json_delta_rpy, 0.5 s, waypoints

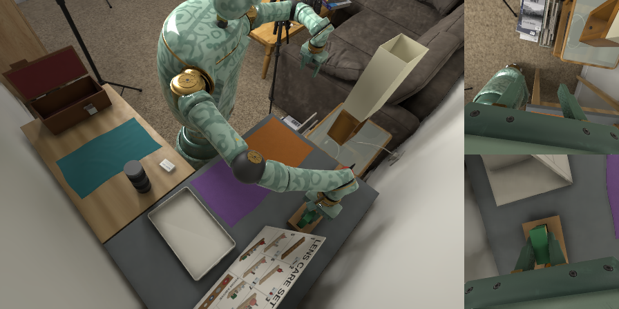R 590 -371 89, -11 -27 -96, -91 40 -1, 21. L 422 281 178, 5 9 -99, 89 -45 0, 60. Base. Camera 394 -741 935, -15 51 -85, 93 37 6

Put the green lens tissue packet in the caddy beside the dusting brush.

{"right": {"position": {"x": -0.3, "y": 0.5, "z": -10.8}, "grip": 0.17}, "left": {"position": {"x": 0.0, "y": 0.2, "z": 0.0}}}
